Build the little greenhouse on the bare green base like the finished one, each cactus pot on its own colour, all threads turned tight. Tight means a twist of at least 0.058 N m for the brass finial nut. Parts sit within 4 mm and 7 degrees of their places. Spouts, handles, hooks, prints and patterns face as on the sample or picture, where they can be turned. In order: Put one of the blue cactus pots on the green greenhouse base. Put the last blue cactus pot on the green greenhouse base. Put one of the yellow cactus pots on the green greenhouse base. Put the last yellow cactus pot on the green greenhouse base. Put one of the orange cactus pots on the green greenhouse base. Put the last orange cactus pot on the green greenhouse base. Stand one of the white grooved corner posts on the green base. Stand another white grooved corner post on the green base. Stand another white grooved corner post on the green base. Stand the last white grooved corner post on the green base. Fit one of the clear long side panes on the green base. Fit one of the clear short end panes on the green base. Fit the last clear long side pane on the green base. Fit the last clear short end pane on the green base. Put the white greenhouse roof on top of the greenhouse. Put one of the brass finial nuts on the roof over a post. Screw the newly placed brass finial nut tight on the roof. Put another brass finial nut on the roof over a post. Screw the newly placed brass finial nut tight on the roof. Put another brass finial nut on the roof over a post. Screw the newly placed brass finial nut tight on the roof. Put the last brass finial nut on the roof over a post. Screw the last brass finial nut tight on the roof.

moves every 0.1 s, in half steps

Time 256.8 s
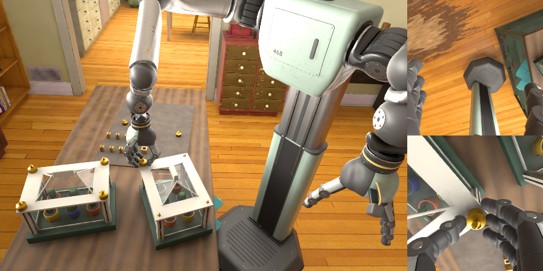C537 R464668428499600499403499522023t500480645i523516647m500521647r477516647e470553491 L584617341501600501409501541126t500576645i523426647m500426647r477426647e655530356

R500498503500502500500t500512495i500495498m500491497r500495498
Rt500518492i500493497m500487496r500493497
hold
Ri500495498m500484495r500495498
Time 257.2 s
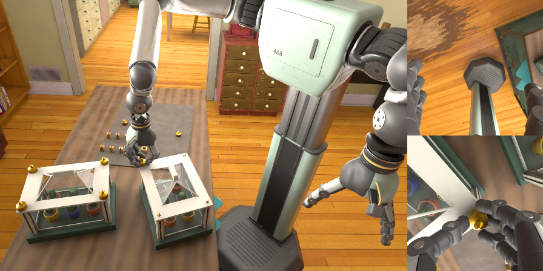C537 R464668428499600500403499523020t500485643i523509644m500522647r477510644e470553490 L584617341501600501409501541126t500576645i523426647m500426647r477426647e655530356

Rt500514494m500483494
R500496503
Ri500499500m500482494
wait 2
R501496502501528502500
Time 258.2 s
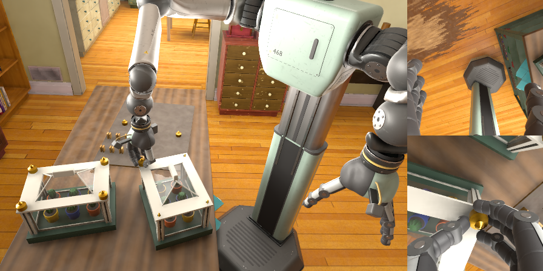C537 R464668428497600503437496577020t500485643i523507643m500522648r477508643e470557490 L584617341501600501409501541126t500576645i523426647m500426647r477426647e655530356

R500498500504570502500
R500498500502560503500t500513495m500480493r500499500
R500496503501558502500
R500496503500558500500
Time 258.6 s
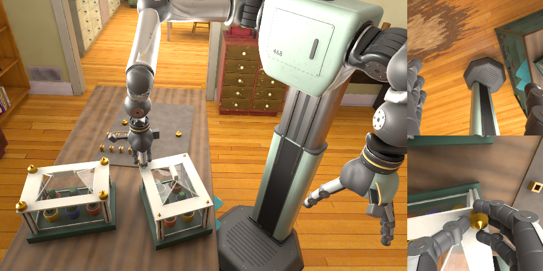C537 R464668427498600506473494596020t500485643i523507643m500522648r477507643e470561489 L584617341501600501409501541126t500576645i523426647m500426647r477426647e655530356

R498496504500558500500
R498498504500558500500
R497496502500558500500
R498496504500558500500e500508500
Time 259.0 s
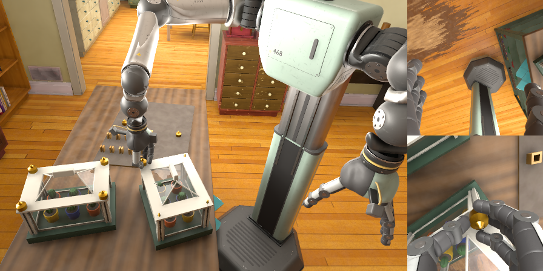C537 R463668427502600506516494599020t500485644i523507643m500522648r477507643e469565490 L584617341501600501409501541126t500576645i523426647m500426647r477426647e655530356

R498498504500558500500
R498496504500558500500
R498496504500558500500e497504500
R499498506500558500500e499494498
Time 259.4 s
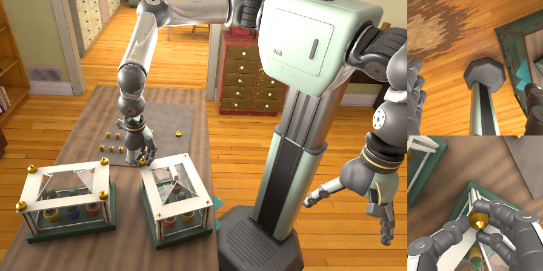C537 R462668428505600504561494579020t500485644i523507643m500522648r477507643e469566491 L584617341501600501409501541126t500576645i523426647m500426647r477426647e655530356

R499496506500558500500
R499496506502558499500
R499496506502558499500i500499500m500479492r500499500
R499496506500558500500
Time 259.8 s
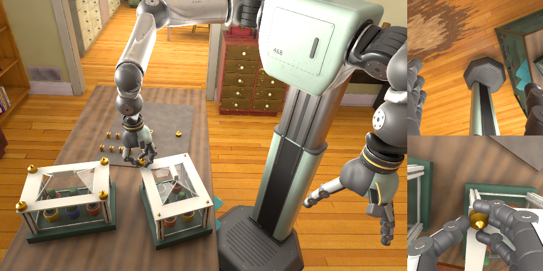C537 R462668428507600502589493546020t500485644i523506643m500522648r477506643e468567493 L584617341501600501409501541126t500576645i523426647m500426647r477426647e655530356

R499496506500558500500e497498505
R502496506500558500500
R502496506500556500500
R501496504500558500500
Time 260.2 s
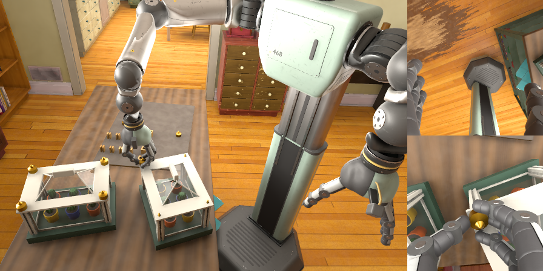C537 R462668429507600499599493509020t500485644i523506643m500522648r477506643e467568497 L584617341501600501409501541126t500576645i523426647m500426647r477426647e655531356

R499496506500558500500
R502496506500558500500e497510510
R502496506500558500500
R504496505500560500500
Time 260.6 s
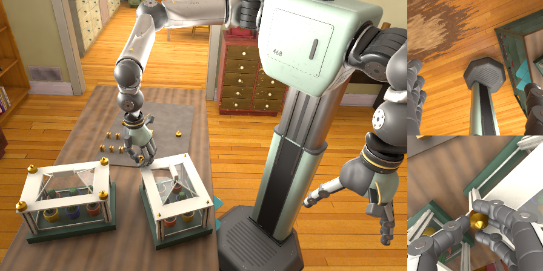C537 R462668429506600496592493461019t500485644i523506643m500522648r477506643e466571500 L584617341501600501409501541126t500576645i523426647m500426647r477426647e655531356

R504496505500558500500
R504496505499558498500e499504511
R502496506499558498500e498490507
R504496505500558500500t500512495m500478492
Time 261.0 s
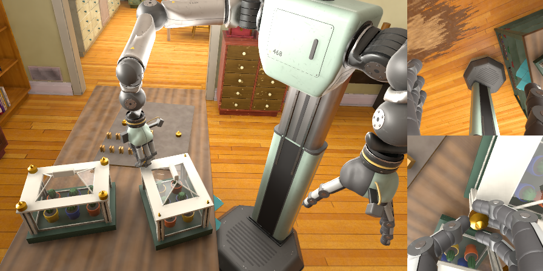C537 R462668430505600494570492429019t500485644i523506643m500522648r477506643e466571503 L584617341501600501409501541126t500576645i523426647m500426647r477426647e655531356

R504496505502558499500
R504496505500558500500
R504496505500558500500
R505496503500558500500e501506504
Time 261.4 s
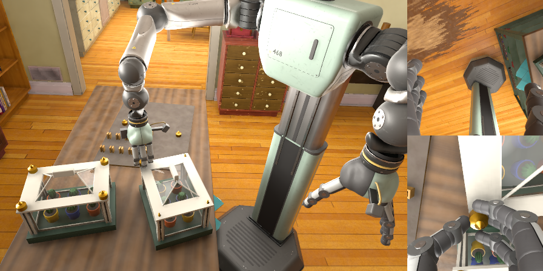C537 R463668430502600492528492404020t500485644i523506643m500522648r477506643e465574505 L584617341501600501409501541126t500576645i523426647m500426647r477426647e655531356

R504496502500558500500
R504496502500558500500
R504496502500558500500
R504496502500558500500e502506499
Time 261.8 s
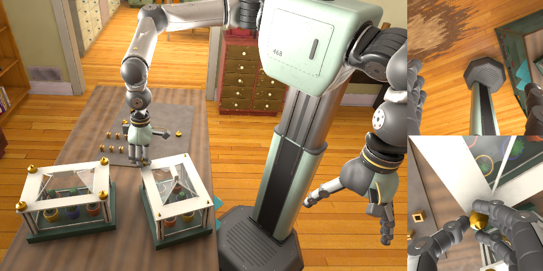C537 R463668430500600492490492401020t500485644i523506643m500522648r477506643e466575506 L584617341501600501409501541126t500576645i523426647m500426647r477426647e655531356

R504496502500558500500e501488494
R504496502500558500500
R503496500500558500500
R503496500500558500500e502494486
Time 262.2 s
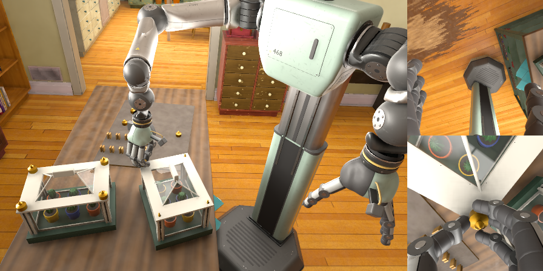C537 R463668430497600493449493414020t500485644i523506643m500522648r477506643e466575505 L584617341501600501409501541126t500576645i523426647m500426647r477426647e655530356

R503496500498558501500e500482484
R503496500498558501500
R504496502500556500500
R502496503500534500500
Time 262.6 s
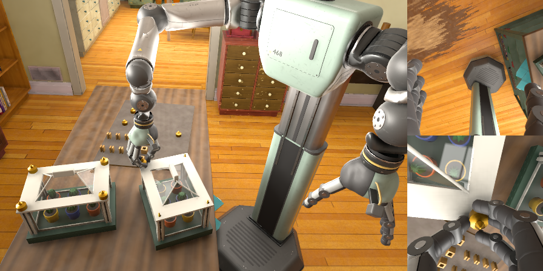C537 R464668429495600495418493444019t500485644i523506643m500522648r477506643e466574503 L584617341501600501409501541126t500576645i523426647m500426647r477426647e655531356

Rt500512496i500499500m500477491
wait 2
R501496502
Rt500510497m500482494r500499500
R501496502500500500500t500503499m500494498r500499500
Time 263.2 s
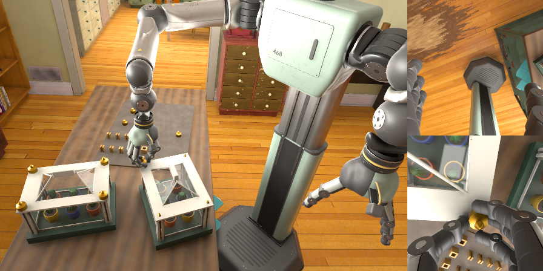C537 R464668429495600495415493448020t500485645i523505643m500522648r477505643e466574502 L584617341501600501409501541126t500576645i523426647m500426647r477426647e655531356

R501496502500500497500t500500499i500501500m500501500r500501500
R500496500502500496500t500499500
R498496501i500502500r500502500
R498496501502500499500t500499500i500502500m500500499r500502500
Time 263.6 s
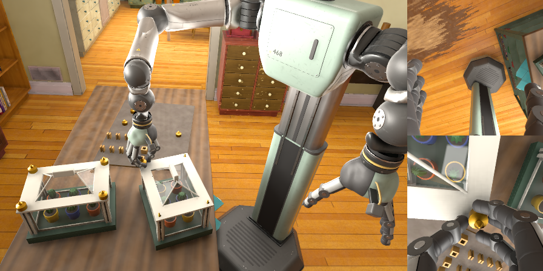C537 R464668429497600496415495448024t500483645i523506643m500524648r477506643e466574501 L584617341501600501409501541126t500576645i523426647m500426647r477426647e655531356

R498496501500500497500t500497499i500504500m500502499r500504500
R498498501502500496500t500493499i500511501m500506499r500511501e503494488
Rt500489500i500516503m500507500r500515503e502488483
R501498502t500491500i500514503m500504500r500514503
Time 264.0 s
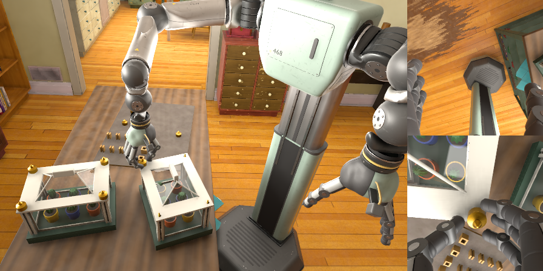C537 R463668429499600498415498448034t500477644i523516644m500529647r477516644e466572500 L584617341501600501409501541126t500576645i523426647m500426647r477426647e655530356

Rt500495500i500510502m500500499
Rm500498499r500505501
Rm500497500
Rm500497500
hold
R501500504
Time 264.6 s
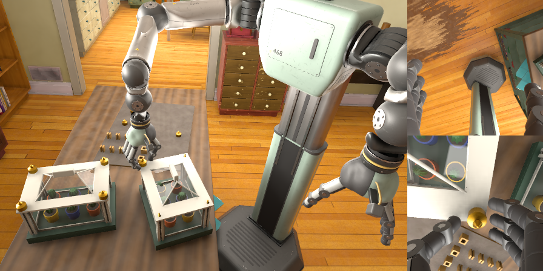C537 R463668429499600498415498447037t500472644i523525646m500526647r477525646e466572500 L584617341501600501409501541126t500576645i523426647m500426647r477426647e655530356

hold
Rr500501500
R501500502
hold
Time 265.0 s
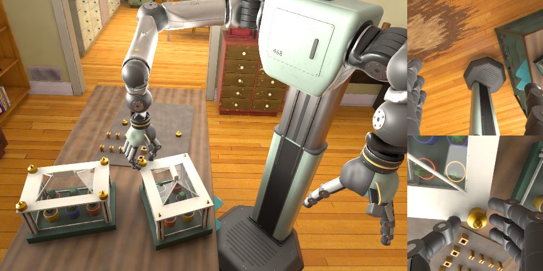C537 R463668429499600498415498447036t500472644i523525646m500526647r477526646e466572500 L584617341501600501409501541126t500576645i523426647m500426647r477426647e655530356

hold
R500496503500456500500
R498494501500412500500e501480492
R500494500500396500500e502460483
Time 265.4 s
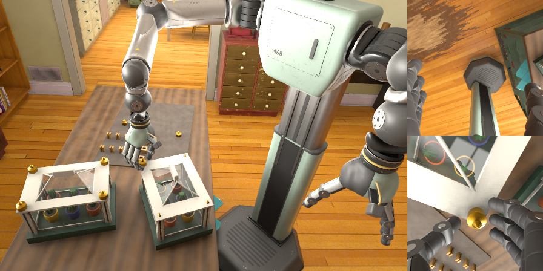C537 R463668429499600498443498418036t500472644i523525646m500526647r477526646e466570499 L584617341501600501409501541126t500576645i523426647m500426647r477426647e655531356

R500494500500396500500
R498494501500394500500e502468486
R498498504499394498500
R500498503497394500500
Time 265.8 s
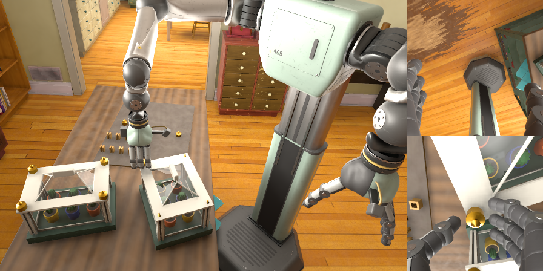C537 R463667429501600497519497402036t500472644i523525646m500526647r477526646e467563497 L584617341501600501409501541126t500576645i523426647m500426647r477426647e655530356

R500500503498396501500
R498500501500394500500
R500502503500394500500
R501502502498394501500
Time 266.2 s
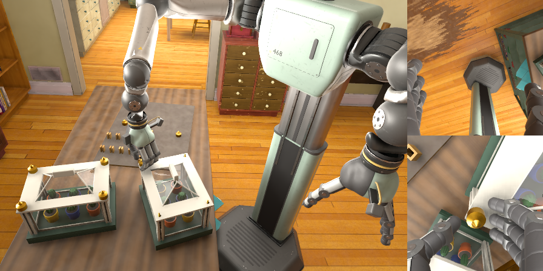C537 R463668428502600498584497445036t500472644i523525646m500526647r477526646e468560495 L584617341501600501409501541126t500576645i523426647m500426647r477426647e655531356

R501502502500396500500t500501500i500499500m500498500r500499500
R500500500500394500500t500504500i500496500m500495500r500495500
R501500502500402500500t500508500i500492500m500492500r500492500e506494482
R501500502499442498500t500510500i500490500m500490500r500490500
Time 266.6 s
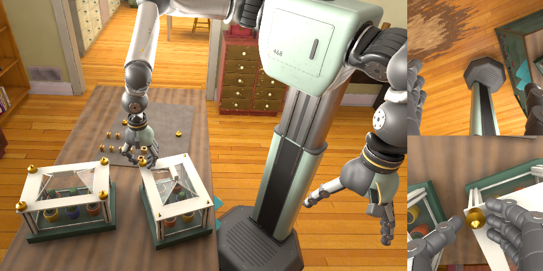C537 R463668428502600500599498515026t500477644i523520646m500521647r477521646e469556492 L584617341501600501409501541126t500576645i523426647m500426647r477426647e655530356

R498500504499486498500t500509500i500496500m500495500r500496500
Rt500501500i500496500m500501499r500495500
Rt500502499i500499500m500496499r500499500
Rt500509496i500496498m500491497r500496498
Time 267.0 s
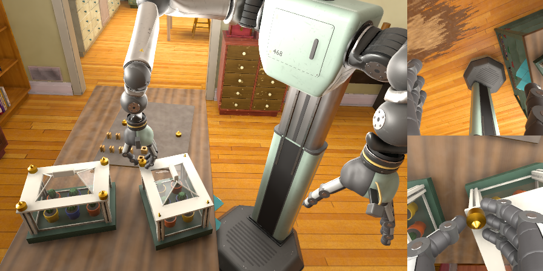C537 R463668428503600499599497516024t500480645i523516646m500521647r477516646e469557492 L584617341501600501409501541126t500576645i523426647m500426647r477426647e655531356

Rt500516493i500493497m500487496r500493497
R500498503500506500500t500516493i500493497m500487496
R500498503500528500500t500515494m500485495r500495498
R499498506500552497500i500497499m500483495r500497499
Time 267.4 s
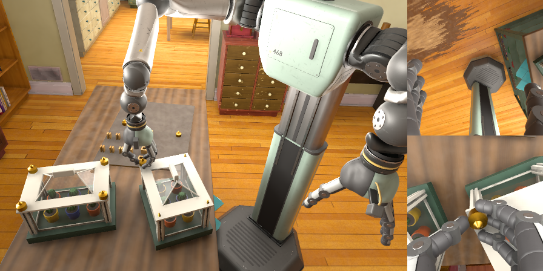C537 R462668428503600499600497501020t500484643i523509643m500521647r477509643e468558493 L584617341501600501409501541126t500576645i523426647m500426647r477426647e655531356

R499498506499560496500t500513495i500498500
R501498507499560496500m500482494
R501498507499558496500m500481494r500499500
R501498507499558496500
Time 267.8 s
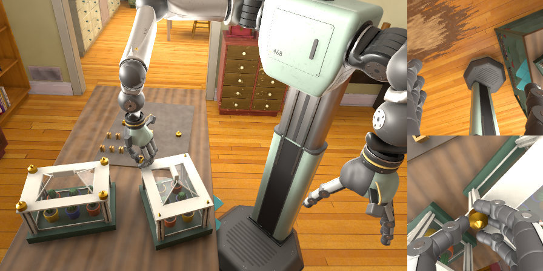C537 R462668429506600496590493457020t500485643i523507643m500522648r477508643e467562497 L584617341501600501409501541126t500576645i523426647m500426647r477426647e655531356

R502498506499558498500e496510514
R504498505499558498500
R504498505500558500500i500499500m500480493r500499500
R504498505500558500500
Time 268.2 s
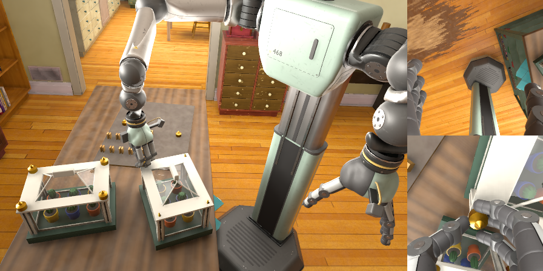C537 R462668430505600494563492423020t500485643i523507643m500522648r477507643e466564501 L584617341501600501409501541126t500576645i523426647m500426647r477426647e655531356

R504498505500558500500
R504498505500558500500
R505498503500556500500e498506501
R505498503500556500500
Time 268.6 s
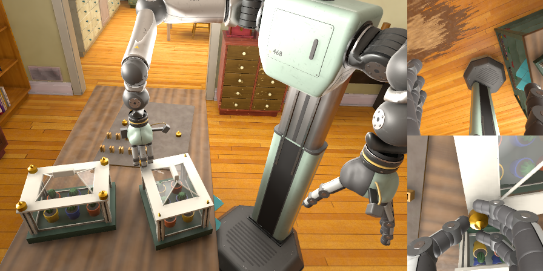C537 R463668430502600492525492403020t500485643i523507643m500522648r477507643e465567503 L584617341501600501409501541126t500576645i523426647m500426647r477426647e655531356

R504498502500558500500
R504498502500560500500
R504498502500558500500
R505498503500558500500
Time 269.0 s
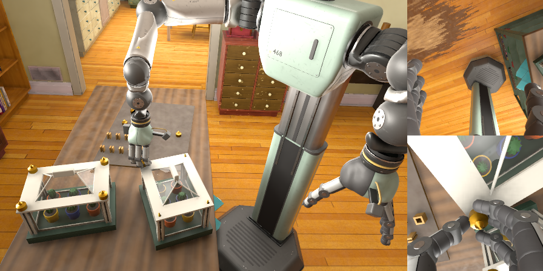C537 R463668430499600492481492402020t500485643i523506643m500522648r477507643e465570504 L584617341501600501409501541126t500576645i523426647m500426647r477426647e655531356

R504498502500558500500t500512496m500479493
R504498502500558500500e501506489
R504498502500558500500
R503498500500558500500
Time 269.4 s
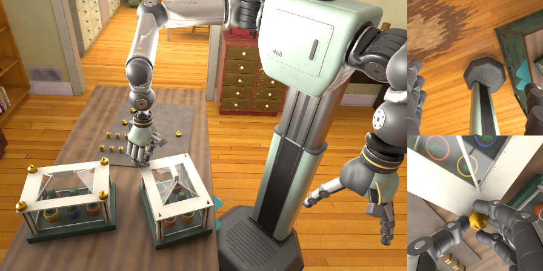C537 R464668430496600493441492420020t500485644i523506643m500522648r477507643e465571504 L584617341501600501409501541126t500576645i523426647m500426647r477426647e655531356

R503498500500558500500i500499500m500478492r500499500
R503498500500554500500
R503498500500534500500
R501498502500512500500
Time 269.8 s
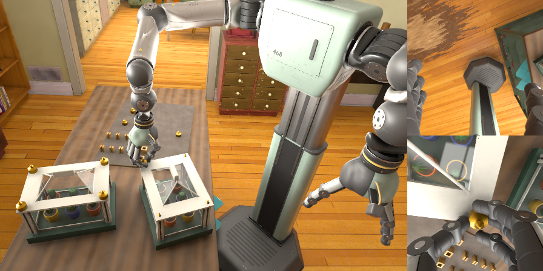C537 R464668429495600495419493441020t500485644i523506643m500522648r477506643e466574503 L584617341501600501409501541126t500576645i523426647m500426647r477426647e655531356

hold
hold
R501498502t500507498m500488497
R500498500500500497500t500499500m500499500
R500496500502500496500i500501500m500501500r500501500
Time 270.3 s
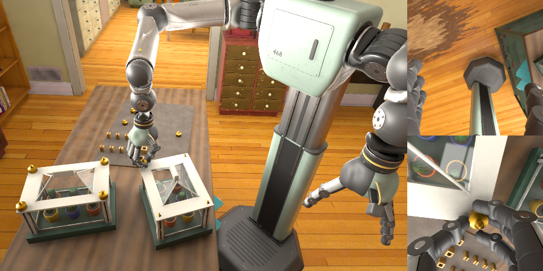C537 R464668429496600495419494442021t500484644i523506643m500523648r477506643e466574502 L584617341501600501409501541126t500576645i523426647m500426647r477426647e655531356

hold
R498498501503500498500t500500499i500502500m500500499r500502500
R498498501t500499499i500502500m500501499r500502500
R498496501500500497500t500495500i500506501m500505500r500506501
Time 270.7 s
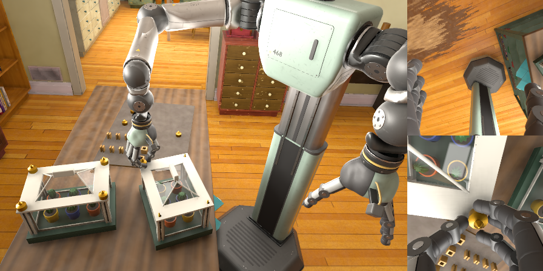C537 R464668429498600497419497442024t500483644i523507643m500524648r477507643e466574500 L584617341501600501409501541126t500576645i523426647m500426647r477426647e655531356

R498496501500500497500t500490500i500514502m500506499r500514502
Rt500490501i500515503r500515503
Rt500494501i500512502m500501499r500512502
Ri500507502m500498500r500507502
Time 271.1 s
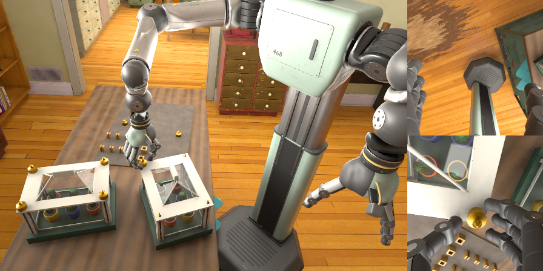C537 R463668429499600498419498442038t500473645i523521646m500529647r477521646e466573500 L584617341501600501409501541126t500576645i523426647m500426647r477426647e655531356

R502498503i500504501m500497500r500504501
R502498503500492500500m500497500
R501496502500454500500e501488492
R500496500500414500500i500501500r500501500e502470486
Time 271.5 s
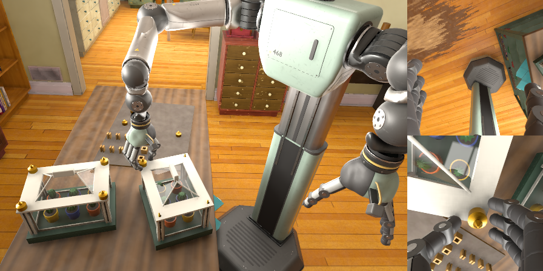C537 R464668429499600498428498431036t500473645i523525647m500526647r477525647e466572500 L584617341501600501409501541126t500576645i523426647m500426647r477426647e655531356

R500496500500396500500e502458480
R500494500500392500500
R500496503497392500500
R500498503497392500500e503476490
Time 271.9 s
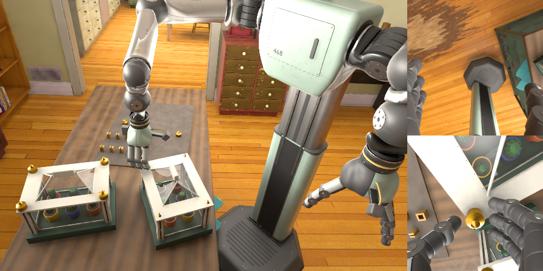C537 R464667428501600497499497400036t500473645i523526647m500526647r477526647e467565498 L584617341501600501409501541126t500576645i523426647m500426647r477426647e655530356

R500498503500390500500e503480485
R498498501500390500500
R500500503500390500500
R500496500497392500500
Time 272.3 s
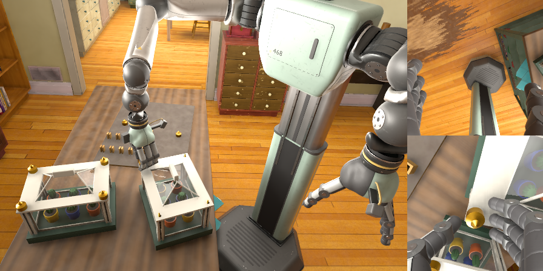C537 R463667428502600498565497424036t500473645i523526647m500526647r477526647e467561496 L584617341501600501409501541126t500576645i523426647m500426647r477426647e655530356

R501498502498390501500e508476481
R500498503498392501500
R500498503500392500500
R501498502500390500500e504498486
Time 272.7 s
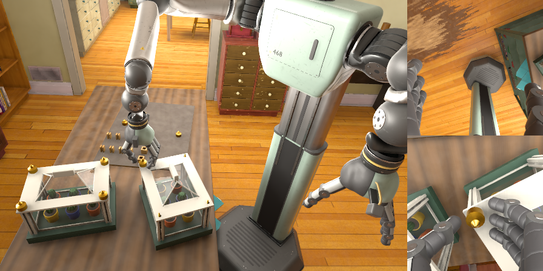C537 R463667428502600499600498506036t500473645i523526647m500526647r477526647e469556492 L584617341501600501409501541126t500576645i523426647m500426647r477426647e655531356

R503498500499390498500
R502502503499392498500e501506494
R501498502498390501500e501508494
R502500503498392501500
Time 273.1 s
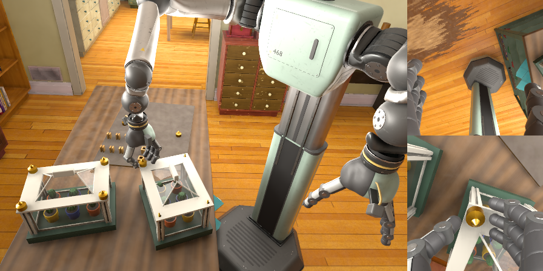C537 R464667428502600500564498577036t500473645i523526647m500526647r477526647e469556491 L584617341501600501409501541126t500576645i523426647m500426647r477426647e655530356

R504500502498392501500e502502493
R504502502500392500500
R502504503500390500500e501508494
R501500502497390500500t500502500i500498500m500498500r500498500
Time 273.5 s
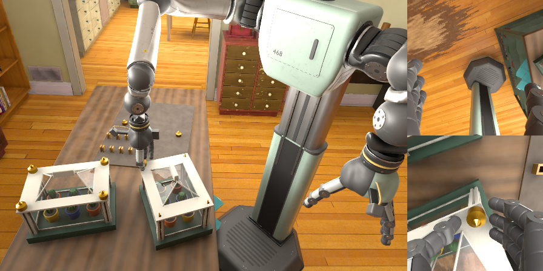C537 R464668427500600501488499599036t500473645i523526647m500526647r477526647e469556490 L584617341501600501409501541126t500576645i523426647m500426647r477426647e655530356

R501502504499390498500t500505500i500494500m500494500r500495500e500504497
R501500504500400500500t500508500i500491500m500491500r500491500
R502500503500440500500t500510500i500495500m500495500r500493500
R502498499498486501500t500505500i500494500m500501500r500495500
